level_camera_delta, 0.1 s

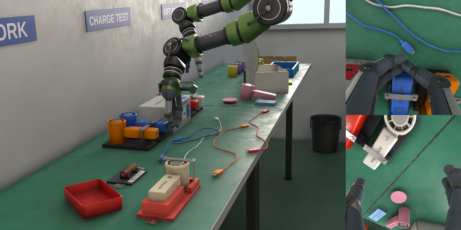R 69 313 1976, 0 100 0, -42 0 91, 126, tips 0 -75 146, 12 74 147, -12 74 147. L -17 402 1494, 1 100 0, -35 1 -94, 0, tips 0 6 144, 12 -4 146, -12 -8 146. Base. Camera 1263, -1 24 97, 100 5 0

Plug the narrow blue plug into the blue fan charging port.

R500500500 L493499502t500498499i500501500m500503499 B500500500
